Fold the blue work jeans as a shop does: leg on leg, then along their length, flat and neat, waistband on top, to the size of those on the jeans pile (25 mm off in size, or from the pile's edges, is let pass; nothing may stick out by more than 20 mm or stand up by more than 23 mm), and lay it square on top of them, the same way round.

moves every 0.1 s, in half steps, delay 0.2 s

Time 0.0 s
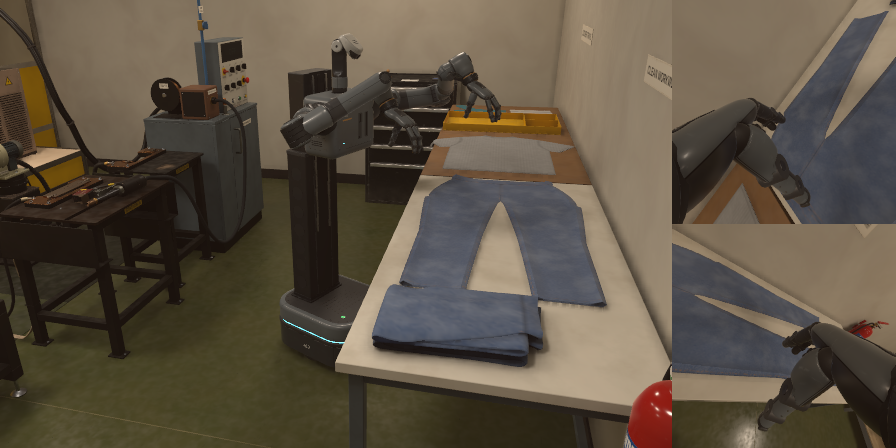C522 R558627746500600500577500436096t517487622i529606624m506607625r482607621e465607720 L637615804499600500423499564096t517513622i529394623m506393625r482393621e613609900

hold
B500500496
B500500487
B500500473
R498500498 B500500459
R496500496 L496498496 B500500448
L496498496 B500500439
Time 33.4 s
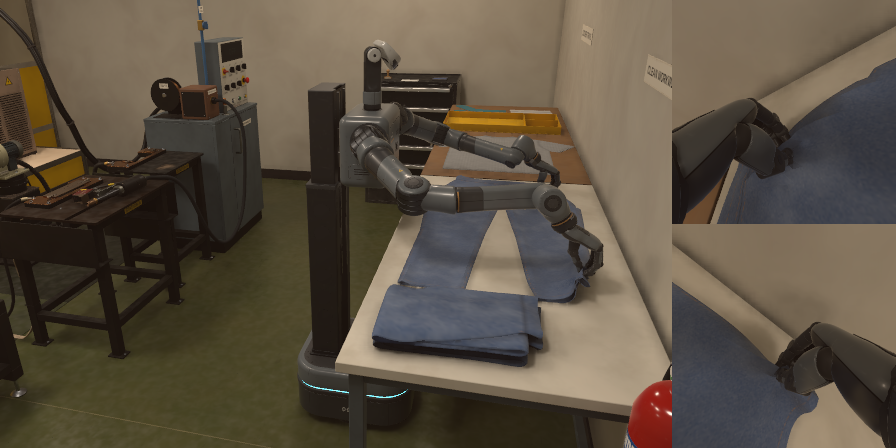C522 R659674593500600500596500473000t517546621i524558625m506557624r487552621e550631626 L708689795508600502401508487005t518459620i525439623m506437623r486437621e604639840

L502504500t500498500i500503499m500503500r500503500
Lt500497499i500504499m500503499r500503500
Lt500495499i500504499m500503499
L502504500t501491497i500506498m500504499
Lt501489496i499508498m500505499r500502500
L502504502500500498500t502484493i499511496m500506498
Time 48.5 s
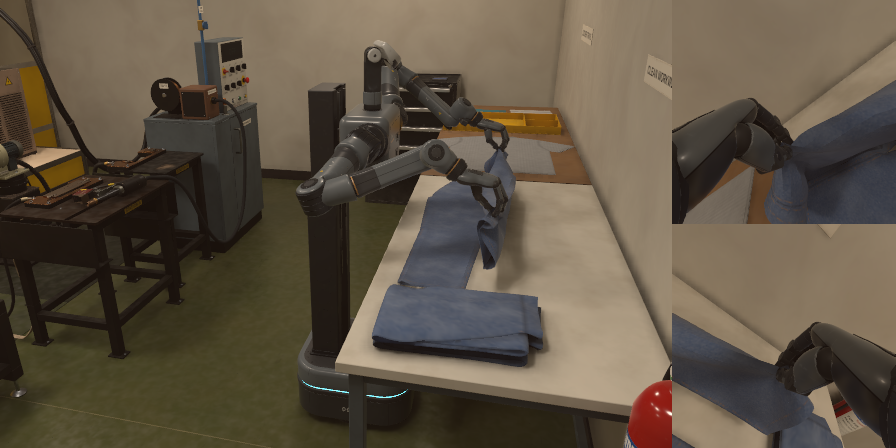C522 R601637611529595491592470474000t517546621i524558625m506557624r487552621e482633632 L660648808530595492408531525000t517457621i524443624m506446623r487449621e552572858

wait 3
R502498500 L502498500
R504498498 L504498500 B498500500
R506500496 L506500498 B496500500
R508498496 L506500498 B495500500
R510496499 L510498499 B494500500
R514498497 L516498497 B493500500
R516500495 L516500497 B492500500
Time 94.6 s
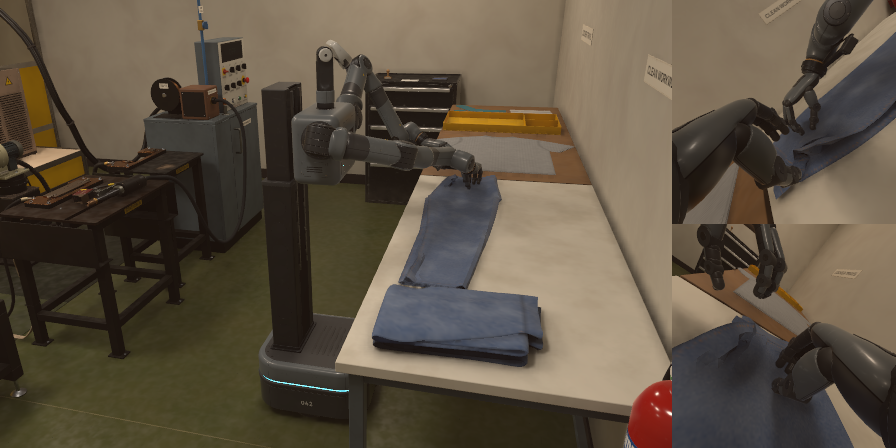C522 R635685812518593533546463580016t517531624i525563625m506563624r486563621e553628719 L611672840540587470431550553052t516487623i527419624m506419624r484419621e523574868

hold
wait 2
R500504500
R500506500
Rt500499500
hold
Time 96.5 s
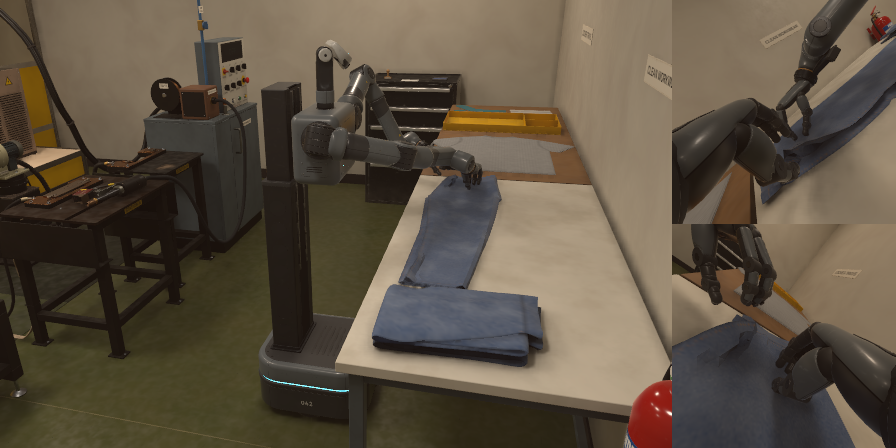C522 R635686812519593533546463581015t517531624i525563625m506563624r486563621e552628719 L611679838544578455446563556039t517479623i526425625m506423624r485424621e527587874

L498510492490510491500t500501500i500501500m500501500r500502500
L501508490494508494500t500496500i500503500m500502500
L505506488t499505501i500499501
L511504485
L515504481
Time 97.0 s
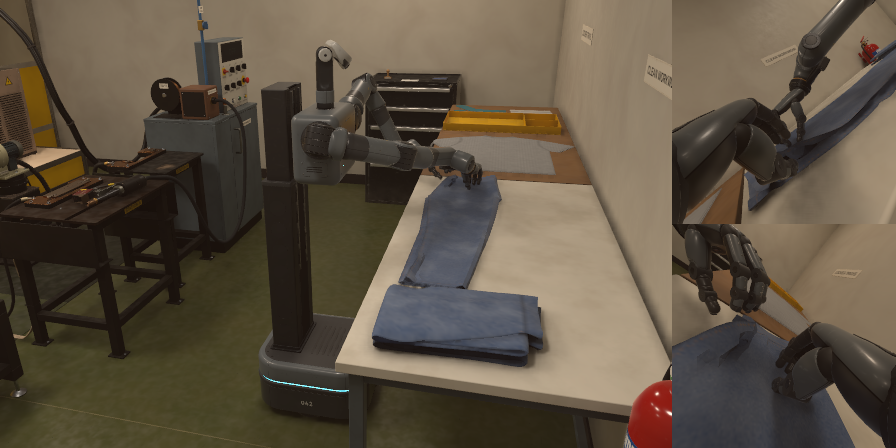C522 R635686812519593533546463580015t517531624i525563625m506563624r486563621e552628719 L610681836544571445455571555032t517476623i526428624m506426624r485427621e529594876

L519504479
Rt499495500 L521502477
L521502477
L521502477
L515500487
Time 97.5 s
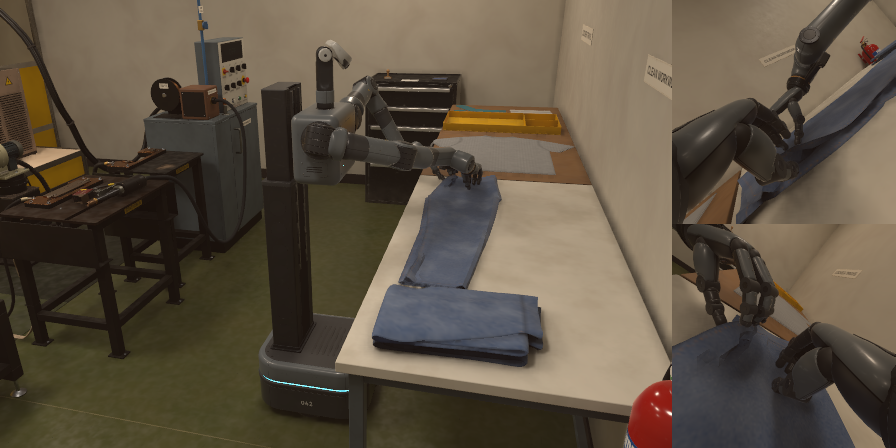C522 R635686812519593533546463581015t517531623i525563625m506563624r486563621e552628719 L615682831544571445455571555036t516480624i526427625m506426624r485427621e531598877

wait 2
Rt499495502
Lt500498500i500502500m500502501r500502500
Lt501497499i500503499m500500501
Lt501493499i500505499m500501500r500504500
Lt500497500i500502500m500504500
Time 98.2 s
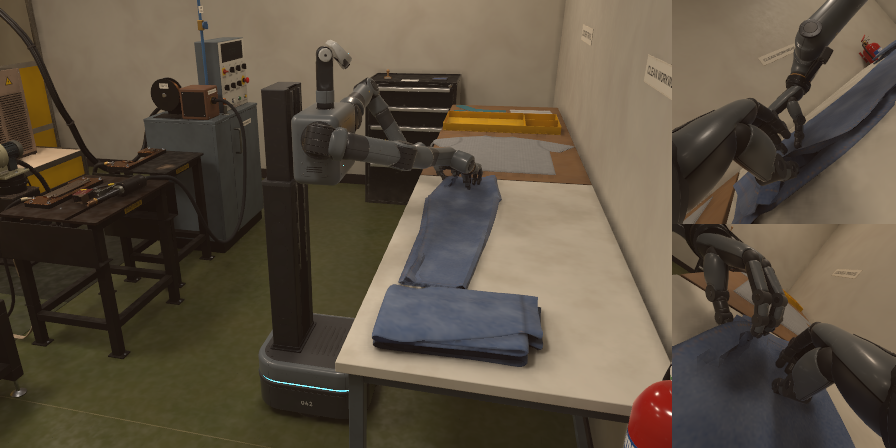C522 R635686812519593533546462580015t517531624i525563625m506563624r486563621e552628719 L617682828545571445455571555034t517478623i526429625m506427625r485428621e531599877

Lt500499500i500501500m500502499r500505500
Lt500501501m500502500r500501500
Lt500499500i500501500r500503500
Lt500495500i500503500m500502500r500503500
Rt499495500 Lt500498500i500502500m500504500r500501500
Lt500497500m500502500r500502500
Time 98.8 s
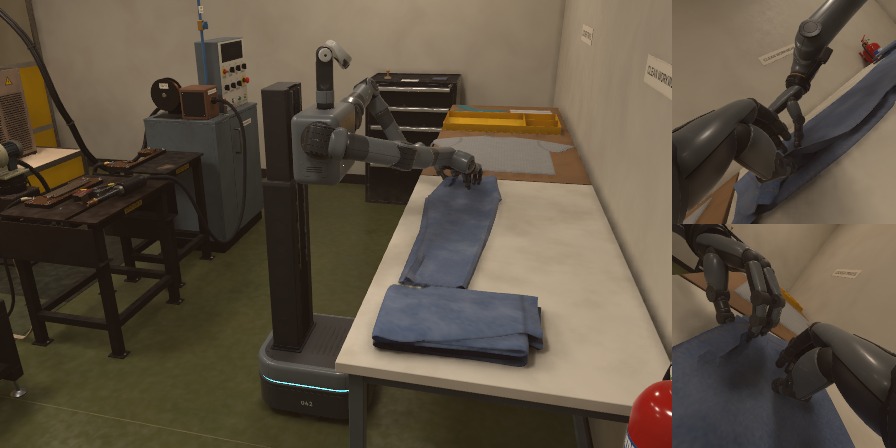C522 R635686812519593533546462580015t517531624i525563625m506563624r486563621e552628719 L617682828544571445455571555026t517474623i525432624m506430625r486434621e531599877

Lt500499500i500501500m500502500r500501500
Lt499500500i500500501r500503500
Rt499495501 Lt500496499i500502499m500502499r500503500
Lt500501500i500501500m500501500r500501500
Lt500497500i500502500m500501500r500502500
Lt501494499i500503500m500502500
Lt500500501i500501500r500498500
Rt499495502 Lm500501500
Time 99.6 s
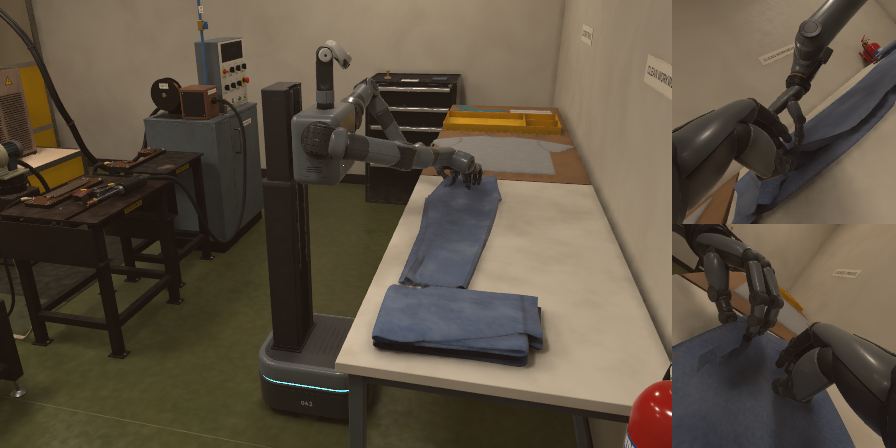C522 R635686812519593533546462580016t517531623i525563625m506563624r486563621e552628719 L617682828544571445455571555016t517468623i525436624m506435624r486439621e531599877

Lt500501500i500501500m500502500r500499500
Lt500497499m500501500r500505500
Lt501493498i500504499m500501500
Lt500498500i500503500m500503500r500502500
Lt500499500i500501500m500501500r500502500
Lt500496499i500502499m500501499
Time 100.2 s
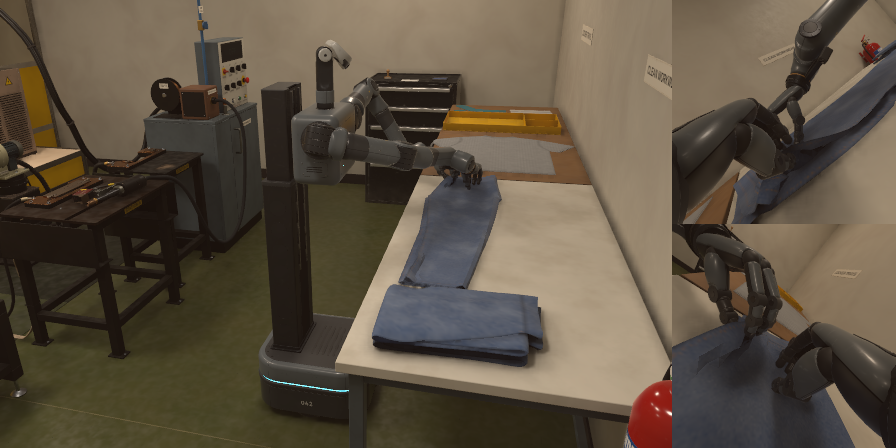C522 R635686812519593533546462580015t517531624i525563625m506563624r486563621e552628719 L617682828545571445455571555010t517465622i525439624m506437624r486441621e531599877

Lt500502500i500499500m500499500r500500499
Rt499494500 Lt500499500i500501500m500501500r500502500
Lt500496499i500502500m500502500
Lt500493498i500504499
Lt499503501i500499501m500501501r500497500
Lt500503502i500498501m500499501r500501500
Lt500499500i500501500m500501500
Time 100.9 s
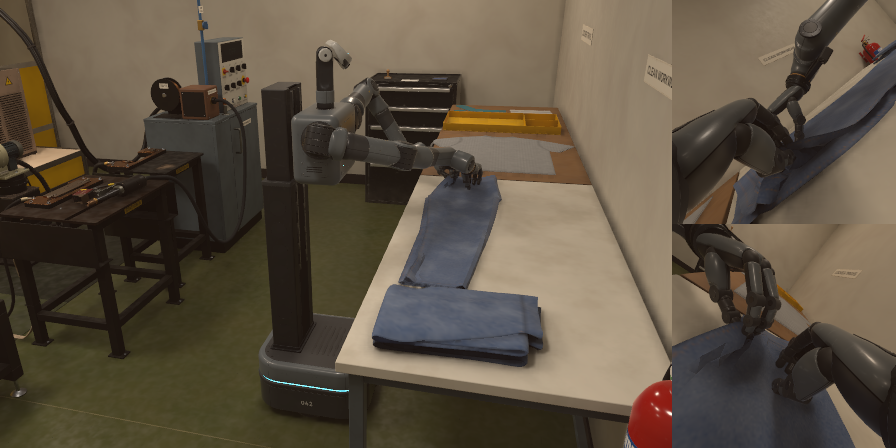C522 R635686812519593533546462580016t517530623i525563625m506563624r486563621e552628719 L617682828544571445455571555002t517460621i524443623m506440624r487444621e531599877

Lt500502501i500499500m500501500r500498500
Lt500500501i500501500m500503500r500499500
Lt500499500m500501500r500502500
Rt499495502 Lt500499500m500502500
Lt500495500i500504500m500505500r501506500
Lt500496500r501506500
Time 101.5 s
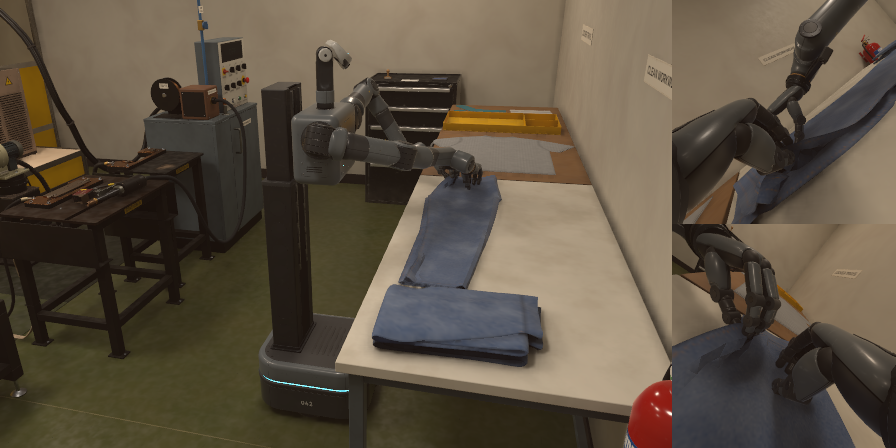C522 R635686812519593533546462580016t517531623i525563625m506563624r486563621e552628719 L617682828544571445455571555004t517463623i524442624m506442624r487444621e531599877

Lt500496500i500504500m500505500r501506499
Lt500495500i500505500m500506500r500504499
Lt500494500i499506500
Lt500497499i499507499m500506499
Rt499494500 Lt500492498i500505499m500505498
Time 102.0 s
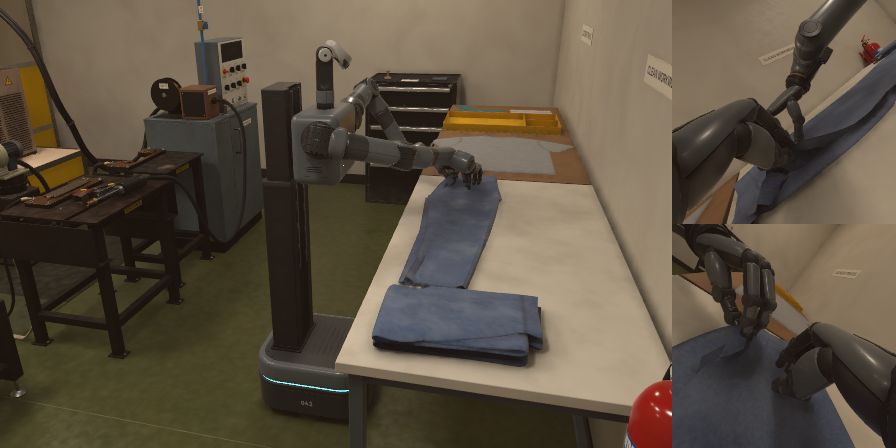C522 R635686812519593533546462580015t517531624i525563625m506563624r486563621e552628719 L617682828545571445455571555000t517462625i524446626m506447626r487452621e531599877

Lt501487496i499507498m500506497
Lt501482495i499508497m500506497
Lt502482495
hold
Lt501483494m500508496
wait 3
Rt500495502
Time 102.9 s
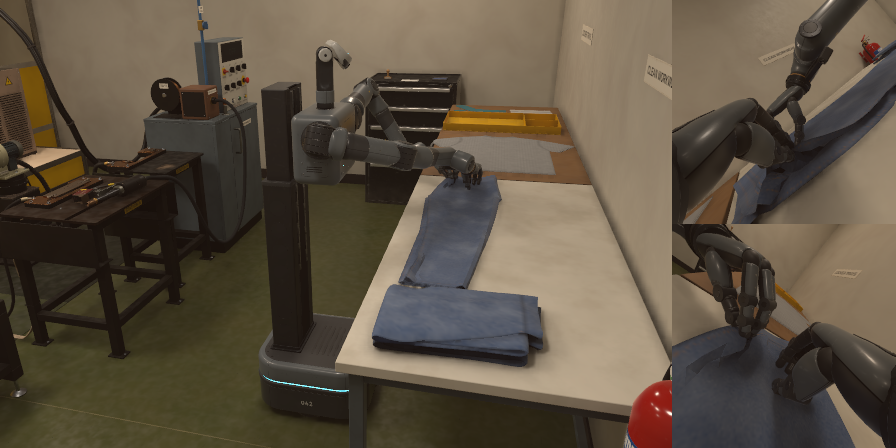C522 R635686812519593533546462580015t517531624i525563625m506563624r486563621e552628719 L617682828544571445455571555000t517461625i524447626m506448627r487452621e531599877

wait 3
Rt499494501
hold
hold
L498502502500498500500
L496504506498498498500
Rt499494500 L496504508
L495504510498498498500
L495504510498498498500
L496504508498498498500
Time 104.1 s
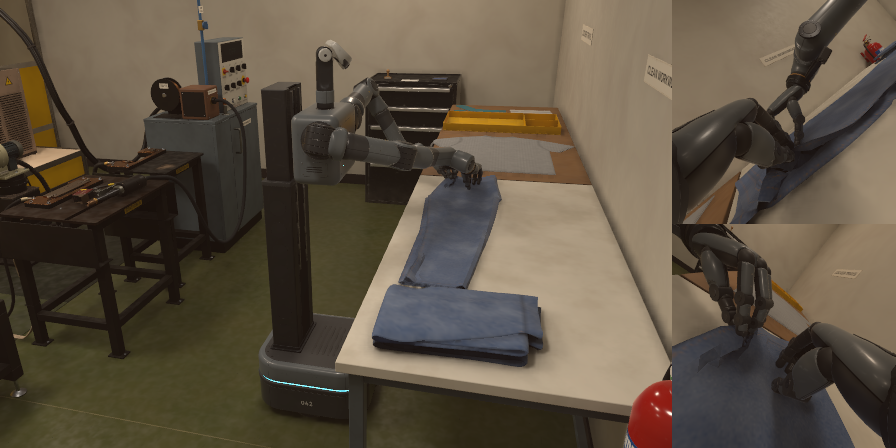C522 R635686812519593533546462580016t517531623i525563625m506563624r486563621e552628719 L616682829546570445456572553000t517461625i524447626m506448627r487452621e531599877

L494502508
L494502508498498500500
L496504508496498498500
L496504508
L493504510498498498500
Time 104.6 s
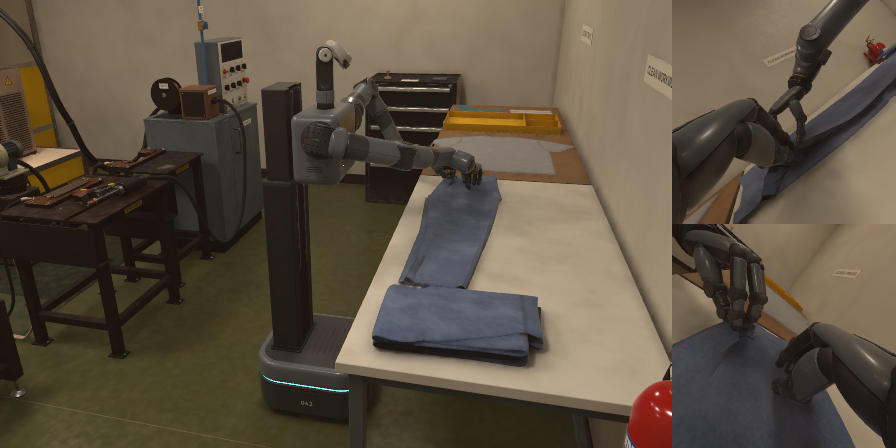C522 R635686812519593533546462580016t517530623i525563625m506563624r486563621e552628719 L614683832548568444456574551000t517461625i524447626m506448627r487452621e530599877

Rt499494502 L493504510498498498500
L496504508
Rt499495502 L495504510498498500500
L493504510498498500500
L493504510498498498500
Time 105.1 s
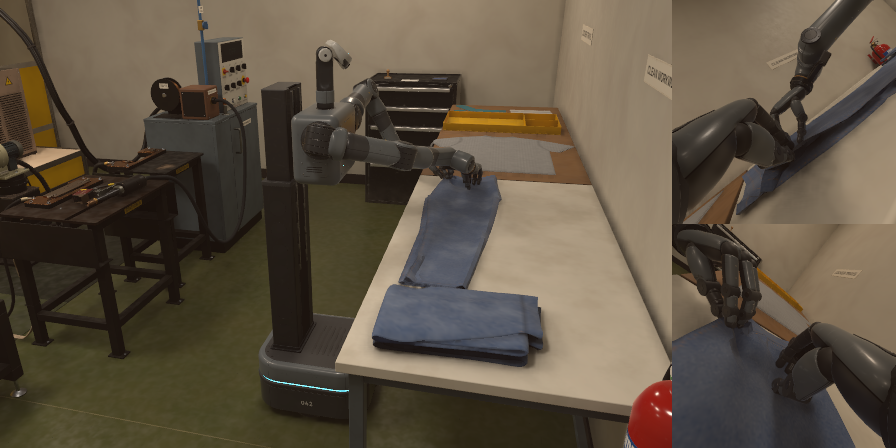C522 R635686812519593533546462580016t517531624i525563625m506563624r486563621e552628719 L613684834550566444457575549000t517461625i524447626m506448627r487452621e530600877

L498502508
hold
Rt498494500
Rt498493500
Lt501483495
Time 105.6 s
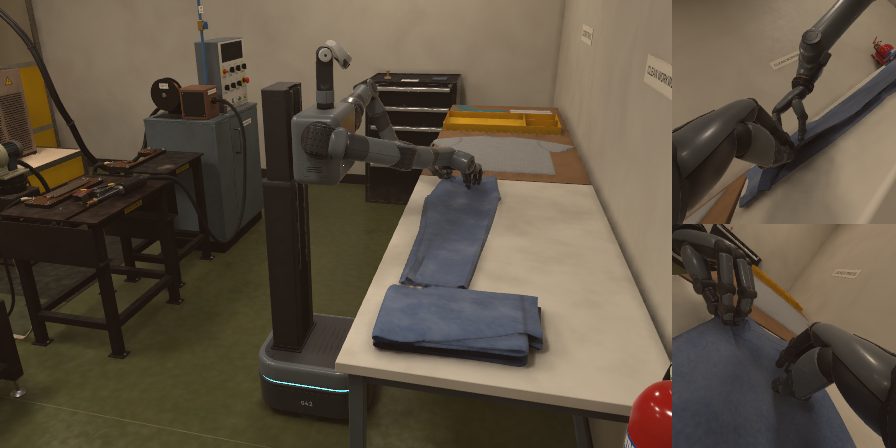C522 R635686812519593533546462580015t517531624i525563625m506563624r486563621e552628719 L612684835551564443457577548000t517461625i524447626m506448627r487452621e530600877

Lt501488496i500506498m500505497r500498500
L502500500t500496498i500500499m500499498r499494501
Lt500502499i501494500m500496498r499492500
Lt500503499r499493500
Lt500503499i500498499m500497499
L500500500
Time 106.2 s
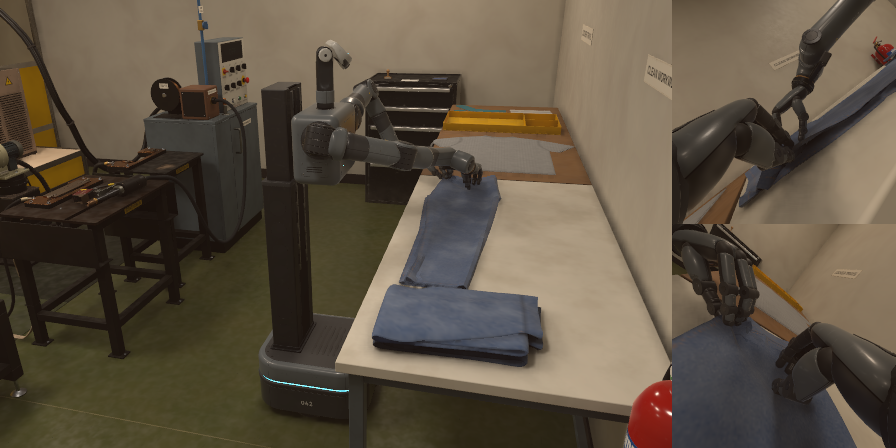C522 R635686813519593533546462580016t517530623i525563625m506563624r486563621e552628719 L612684835551564443457576548001t517461624i524443626m506445625r487445621e530600877

Rt499495502 Li500501499m500499500
Lt500502500i500499500m500498500r500498500
hold
L502500498t500503500i500497500m500497500r500497500
L502498498
Lt500503500i500497500m500497500r500497500
Rt500495500 Li500497500r500497500
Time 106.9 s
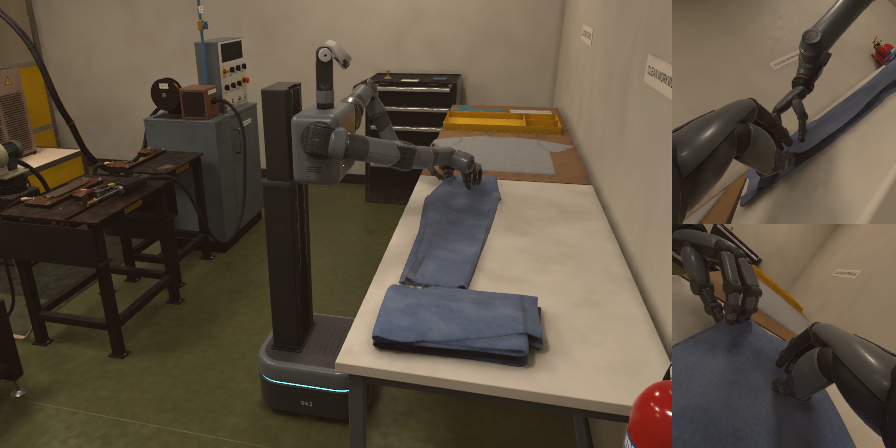C522 R635686813519593533546462580016t516531624i525563625m506563624r486563621e552628719 L612684835551564443457576548009t517466623i525441625m506440624r486440621e530600877

L502500500t500503500i500497500m500497500r500497500
L502498500t500503500i500497500r500497500
Lt500503500i500497500m500497500
Lt500503500i500497500m500497500r500497500
L502498500
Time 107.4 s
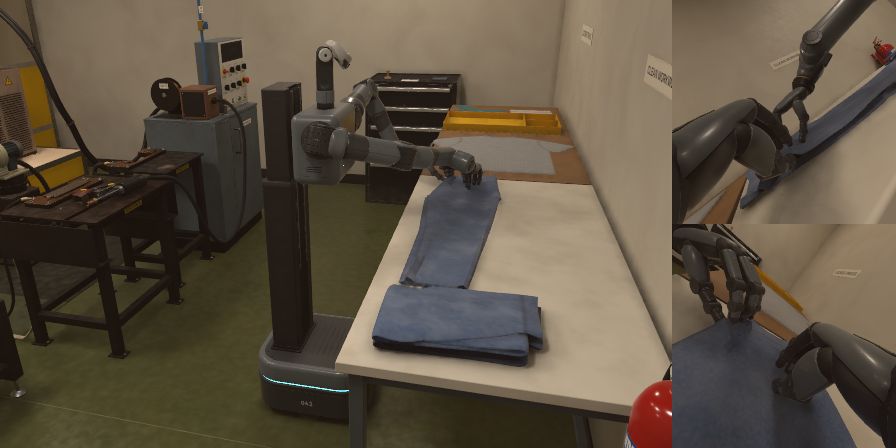C522 R635686812519593533546462580015t517531623i525563625m506563624r486563621e552628719 L612684835551564443457576548018t517470623i525436624m506436624r486436621e530599877

hold
Rt499495501 L500500500t500502500i500499500m500499500r500499500
L496500504500498502500i500499500m500499500r500499500
L492498508502498504500t500502500i500498500m500498500r500498500
L485498511504498504500
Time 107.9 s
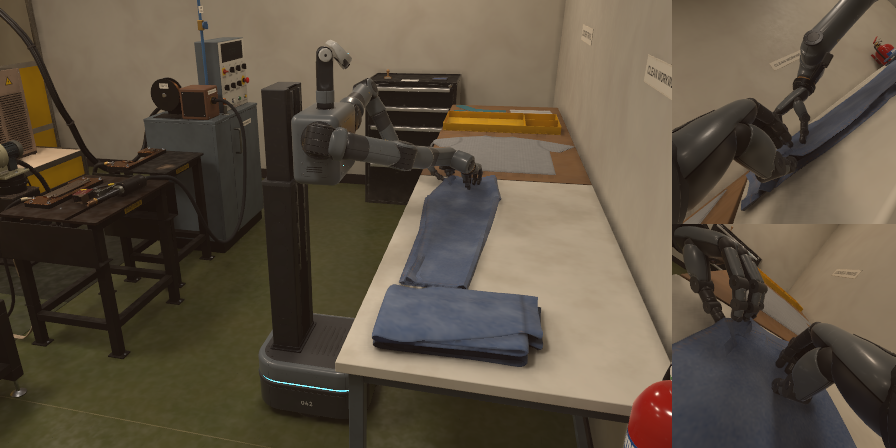C522 R635686812519593533546462580015t517531623i525563625m506563624r486563621e552628719 L612683835551565443456576548024t516473623i525433625m506433624r486433621e530598877

L481498515506498504500t500502500i500498500m500498500r500498500
L481496519506498504500
L481496521504498504500t500502500i500498500m500498500r500498500
Rt498495502 L483496521504498504500
L489496517504498504500
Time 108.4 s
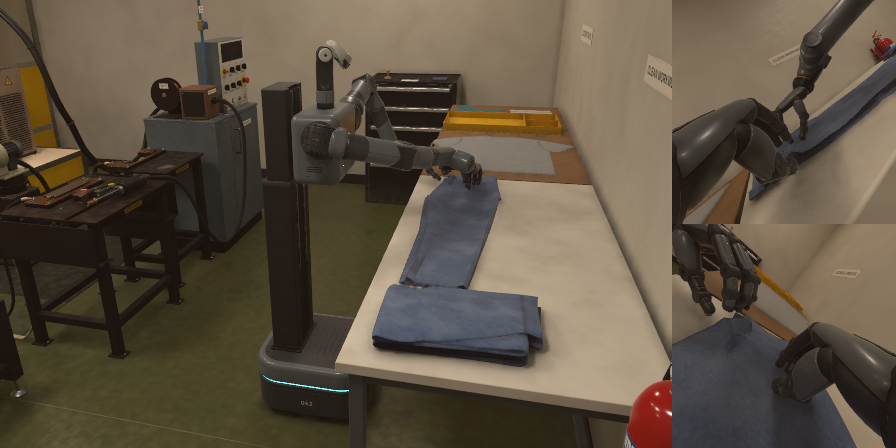C522 R635686812519593533546462580015t517531623i525563625m506563624r486563621e552628719 L608682839550569447452573550028t516476623i526431625m506431624r485430621e528592876

L497492514506496506500
Rt499495501 L501492512509492511500
L503488512511490513500
L501486512509490513500
L501484512509492511500
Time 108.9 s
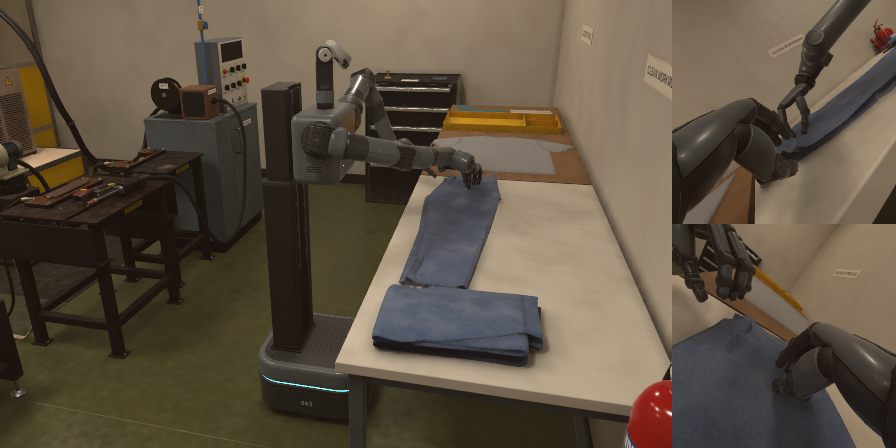C522 R635686812519593533546462580015t516531624i525563625m506563624r486563621e552628719 L605681844547575454445566551031t516477623i526430625m506429624r485429621e527585873

L503482512511492511500
Rt499494500 L505478510511490513500
L505478510509490513500e483466483
L505478510509492513500
L503478512509492511500
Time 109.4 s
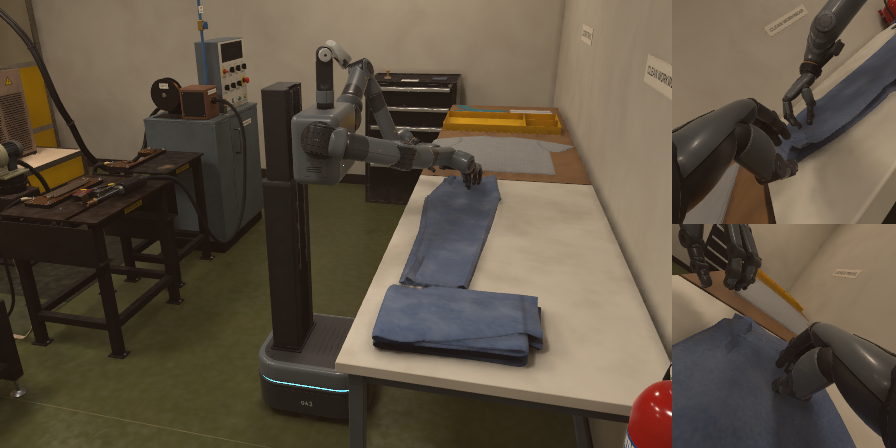C522 R635686812519593533546462581015t517531624i525563625m506563624r486563621e552628719 L606676847542584466434554552031t516477623i526430625m506429624r485429621e524575869

L504486508506494506500
hold
hold
hold
L500500500
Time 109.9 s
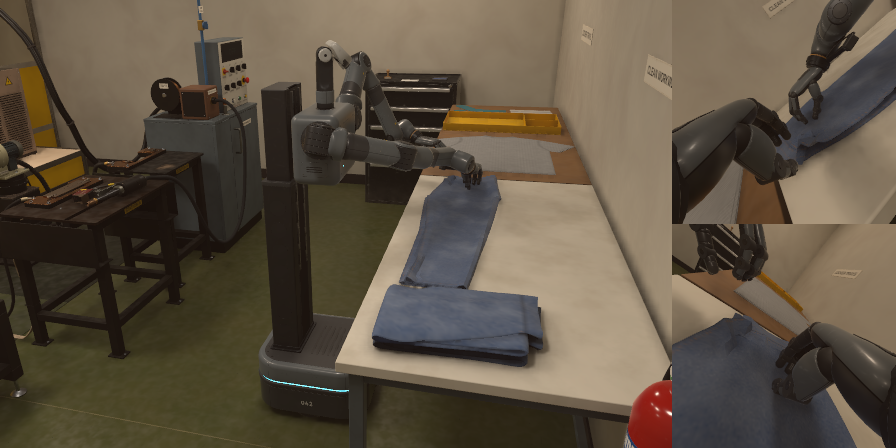C522 R635686812519593533546462580016t517531623i525563625m506563624r486563621e552628719 L606672849538588472428547551031t516477623i526430625m506429624r485429621e522570866

L502500500502500502500t500499500i500501500m500502500r500502500
L512500499508500508500t501496500i500502500m500501500
Rt500495501 L522502497511500515500t500498500m500502500r500502500
L526502496513500517500t500498500m500501500r500502500
L524502493513500519500t500495499i500503499m500502499r500503500
Rt499496502 L522504493513500519500t500501500i500500501m500499500
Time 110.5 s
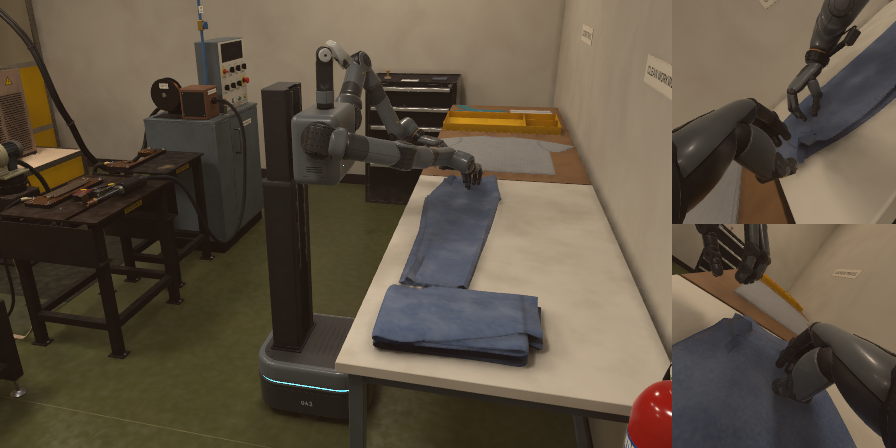C522 R635686812519593533546462580016t517531623i525563625m506563624r486563621e552628719 L609673849531592477425538554026t517474623i526431625m506431624r485431621e523570865

L522506495515500519500t500498500i500502500m500501500r500503500
L520506495515500517500t500501501i500501501
Rt499495501 L518508497513500517500t500497501i500505500m500504501r500503500
L516510497513500519500m500504501
L514510497513500519500t500499500m500501500
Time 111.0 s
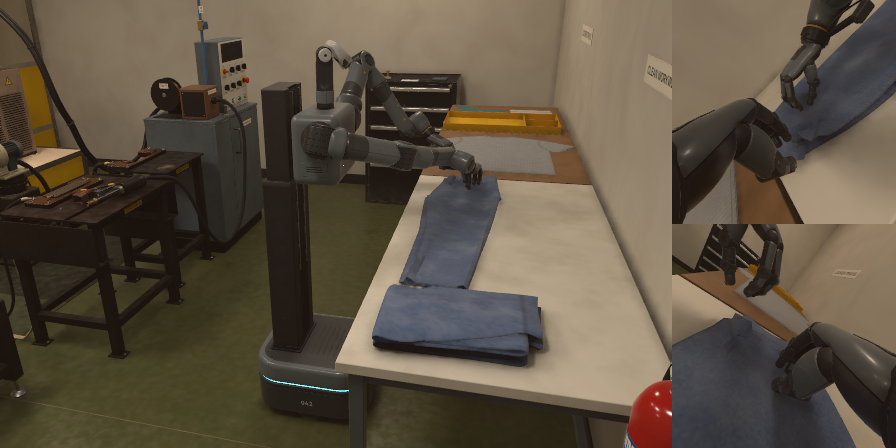C522 R635686812519593533546462580015t517531624i525563625m506563624r486563621e552628719 L614674848514598490420518557023t517472623i525433625m506433624r486435621e527569864

Rt499495500 L512512495509500515500t501494498i500504499m500502499
L510514495506500508500t500499500i500500499
L510516497506500506500i500499500m500502500
Rt499494501 L508520498506500506500
L508522496506500506500
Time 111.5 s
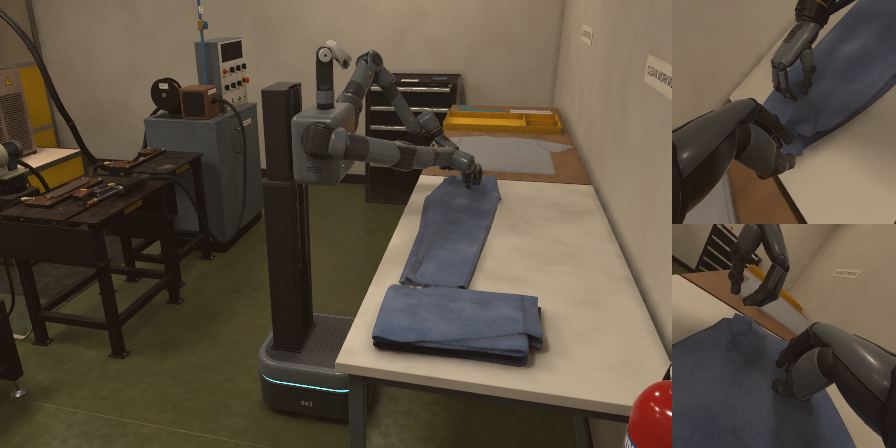C522 R635686812519593533546462580015t517531623i525563625m506563624r486563621e552628719 L617678847501600499419502558014t517468623i525438624m506436624r486437621e535569860

L506524496506500508500
L506526496506500508500
L504526496504500506500
L502518498
hold
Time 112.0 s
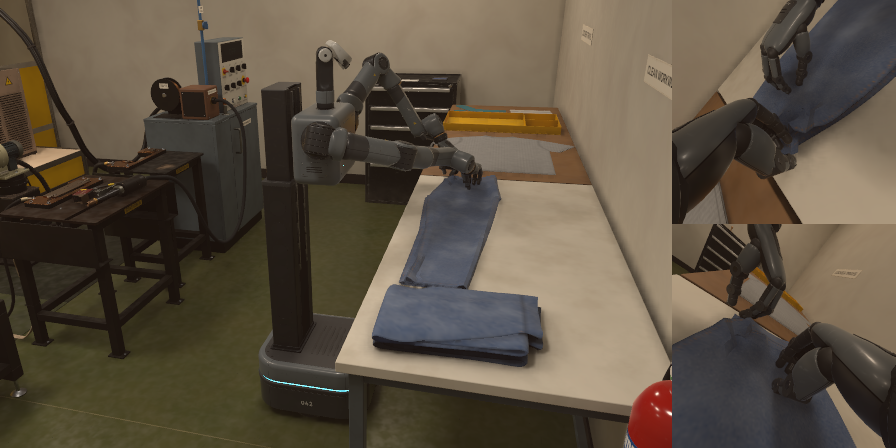C522 R635686812519593533546462580015t517531623i525563625m506563624r486563621e552628719 L618684847494600504419492558016t517470624i525437625m506437624r486437621e542572857

hold
hold
L500504500
L500506500
hold
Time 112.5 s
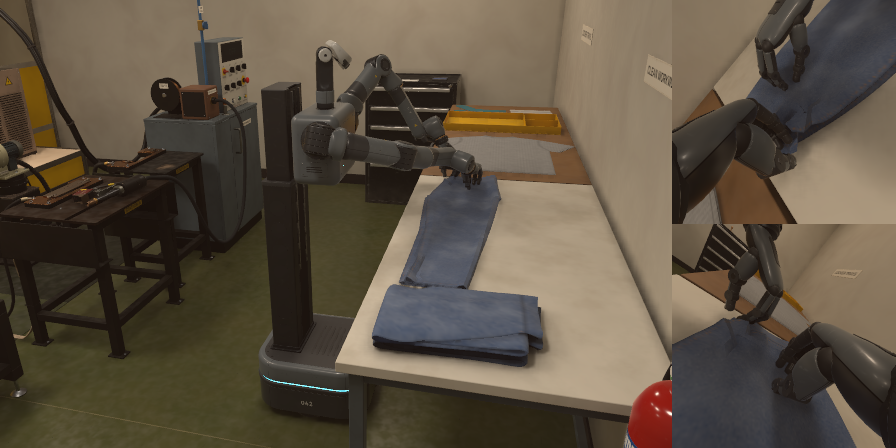C522 R635686812519593533546462580016t517531623i525563625m506563624r486563621e552628719 L618686847493600504419492558016t517470624i525437625m506437624r486437621e542572858

L502502500
hold
Rt499495501
hold
L500502500
L500504500
L502504500
hold
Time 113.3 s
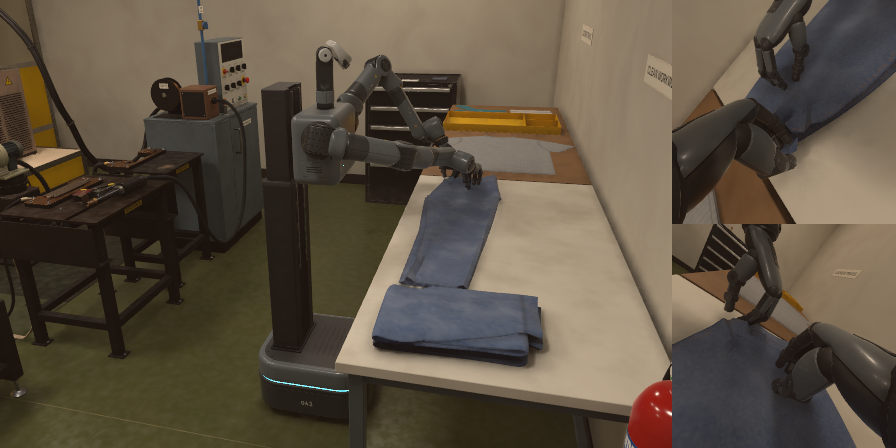C522 R635686812519593533546462580015t517531623i525563625m506563624r486563621e552628719 L618686847493600504419492558016t517470624i525437625m506437624r486437621e542573858

hold
L500504500
L500506500
hold
hold
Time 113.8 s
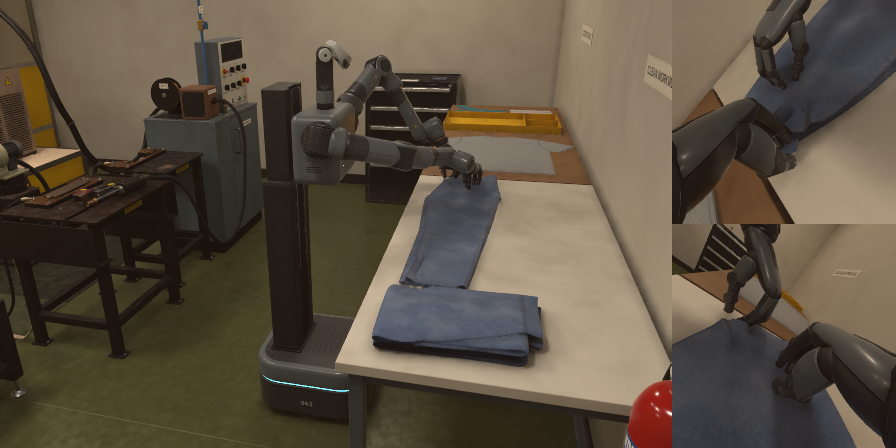C522 R635686812519593533546462580015t517531623i525563625m506563624r486563621e552628719 L618687847493600504419492558016t517470624i525437625m506437624r486437621e542573858

L500504500
L500506500
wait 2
L502506504
L503506510502500502500
L503506514i500499501
L503506514
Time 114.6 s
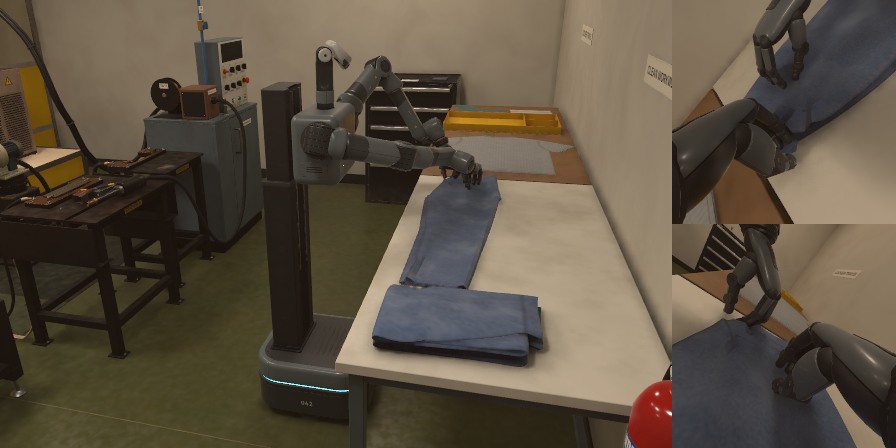C522 R635686812519593533546462580015t517531623i525563625m506563624r486563621e552628719 L618687847493600504419492558015t517470624i525438624m506437624r486437621e543574858

L503506516
L503506516m500499500
L503506516i500499500
L503506516
L503506516i500499500
